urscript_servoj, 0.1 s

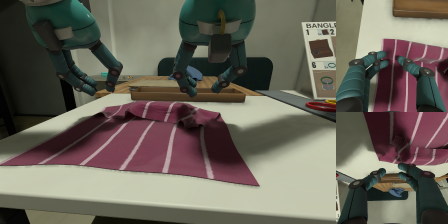R joints 124 57 -82 140 65 -100 33, 451 -108 79, 57 -14 -81, 23 97 0, 26, tips 0 -22 146, 12 21 147, -12 21 147. L joints 104 63 -63 136 -124 90 -7, 497 95 77, 58 -11 -81, -21 -98 -1, 22, tips 0 21 145, 12 -21 146, -12 -15 146. Torso joints 334. Base. Head -6 18. Camera 181 -10 118, 95 -10 -31, -11 -99 0
servoj([2.1659, 0.9882, -1.4324, 2.4358, 1.1422, -1.7524, 0.5682]) # right
rq_move(202) # right
set_thumb([0.000, -0.022, 0.146]) # right
set_index([0.012, 0.021, 0.147]) # right
set_middle([-0.012, 0.021, 0.147]) # right
servoj([1.8173, 1.1066, -1.0954, 2.3726, -2.1600, 1.5759, -0.1265]) # left
rq_move(211) # left
set_thumb([0.000, 0.021, 0.145]) # left
set_index([0.012, -0.021, 0.146]) # left
set_middle([-0.012, -0.015, 0.146]) # left
set_torso([0.334])
set_base([0.000, 0.000, 0.0000])
set_head([-0.1092, 0.3126])

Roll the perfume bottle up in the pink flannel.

servoj([2.1534, 1.0034, -1.4087, 2.4126, 1.2693, -1.6761, 0.5419]) # right
rq_move(196) # right
set_thumb([0.000, -0.024, 0.145]) # right
set_index([0.012, 0.023, 0.147]) # right
set_middle([-0.012, 0.023, 0.147]) # right
servoj([1.8266, 1.0991, -1.0845, 2.3405, -2.0006, 1.5971, -0.1529]) # left
rq_move(197) # left
set_thumb([0.000, 0.024, 0.145]) # left
set_index([0.012, -0.023, 0.146]) # left
set_middle([-0.012, -0.022, 0.146]) # left
